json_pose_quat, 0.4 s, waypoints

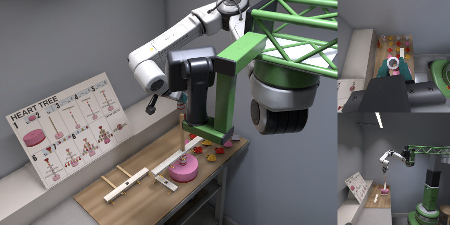R 705 -118 366, 3 -70 -71, -100 -4 -1, 27. Base. Camera 169 640 962, 50 -64 -58, -81 -59 -4
{"arm": {"position": [0.705, -0.118, 0.366], "rotation": [0.261, 0.665, -0.643, 0.277], "gripper": 0.027}, "base": [0.000, 0.000, 0.000]}

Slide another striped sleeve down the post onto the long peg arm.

{"arm": {"position": [0.691, -0.108, 0.365], "rotation": [0.266, 0.664, -0.643, 0.273], "gripper": 0.024}}
